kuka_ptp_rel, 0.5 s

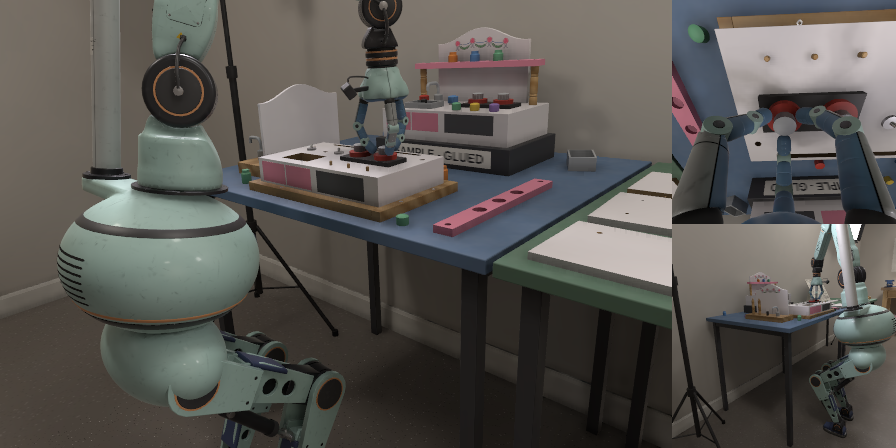R joints 33 2 129 10 40 -98, 276 -186 869, 1 0 -100, 53 84 1, 33, tips 0 -24 146, 21 12 146, -21 12 147. Torso joints 156. Base. Camera -485 -850 1060, 64 69 -32, 72 -70 -7

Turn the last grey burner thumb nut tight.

PTP_REL {A1 0.08, A2 -0.03, A3 0.06, A4 0.19, A5 -0.10, A6 -56.26}
GRIP(33.0)
